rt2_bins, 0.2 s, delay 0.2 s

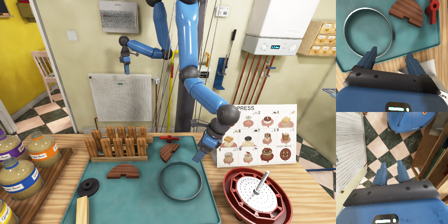R 284 -267 216, 0 0 -100, 0 100 0, 30. L 166 589 117, 23 -23 -95, -72 -69 0, 80. Base. Camera 508 967 617, -37 -76 -53, -91 41 5

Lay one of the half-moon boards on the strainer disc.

0 128 128 128 128 128 128 174 140 111 120 135 130 65 38 128 128 128
